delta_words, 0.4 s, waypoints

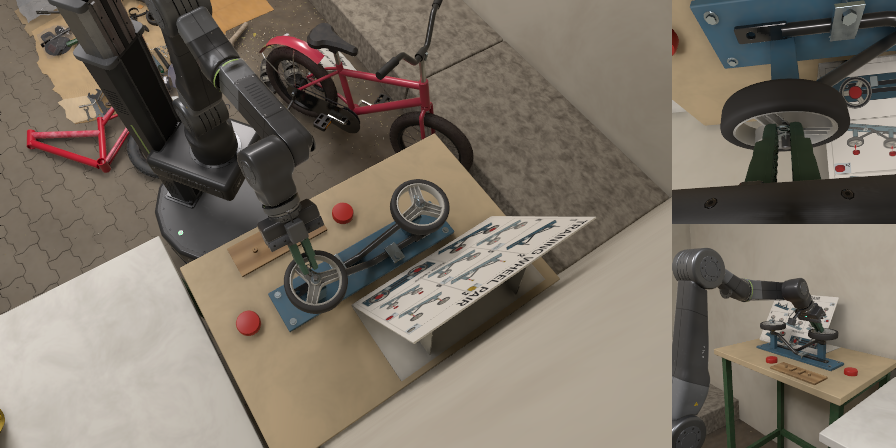R -32 810 286, 33 75 -57, 86 0 51, 10. Camera 964, 3 91 42, 100 -3 0

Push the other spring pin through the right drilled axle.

R right 5 up 1 near 8 close 10
